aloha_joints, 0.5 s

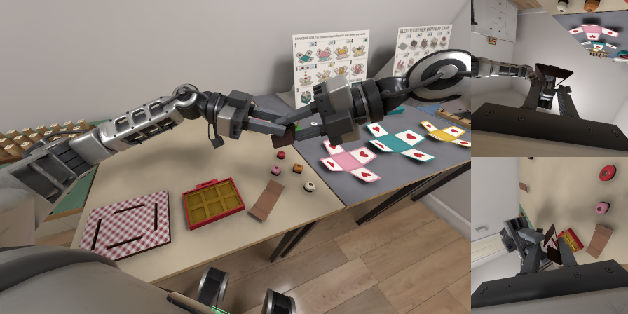R joints 97 45 -91 110 -55 44 -128, 411 5 978, 0 82 -58, 2 -58 -82, 34. L joints 51 48 -51 112 -47 42 -61, 411 18 991, 1 -100 -9, 100 1 2, 32. Torso joints 307. Base. Head 17 46. Camera 117 24 1181, 66 21 -72, 30 -95 0
[0.891, 0.840, -0.890, 1.949, -0.827, 0.741, -1.063, 0.30, 1.692, 0.785, -1.592, 1.925, -0.953, 0.759, -2.238, 0.31, 0.307, 0.000, 0.000, 0.000, 0.303, 0.803]

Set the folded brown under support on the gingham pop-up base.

[0.890, 0.839, -0.889, 1.949, -0.827, 0.742, -1.065, 0.24, 1.692, 0.785, -1.592, 1.925, -0.952, 0.759, -2.238, 0.02, 0.307, 0.000, 0.000, 0.000, 0.303, 0.803]
